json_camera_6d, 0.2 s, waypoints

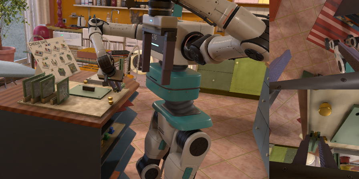R -97 -7 1384, 17 48 86, -95 -14 27, 24. L 59 -46 729, -5 95 32, -35 -32 88, 128. Base. Camera 1356, 5 -95 -32
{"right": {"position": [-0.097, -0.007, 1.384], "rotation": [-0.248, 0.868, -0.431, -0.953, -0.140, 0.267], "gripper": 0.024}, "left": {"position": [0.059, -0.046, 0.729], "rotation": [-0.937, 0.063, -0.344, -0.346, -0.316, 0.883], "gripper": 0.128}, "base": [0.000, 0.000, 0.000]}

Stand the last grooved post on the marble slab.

{"right": {"position": [-0.103, -0.032, 1.375], "rotation": [-0.238, 0.856, -0.459, -0.947, -0.098, 0.307], "gripper": 0.015}, "left": {"position": [0.059, -0.046, 0.729], "rotation": [-0.937, 0.063, -0.344, -0.346, -0.316, 0.884], "gripper": 0.128}, "base": [0.000, 0.000, 0.000]}
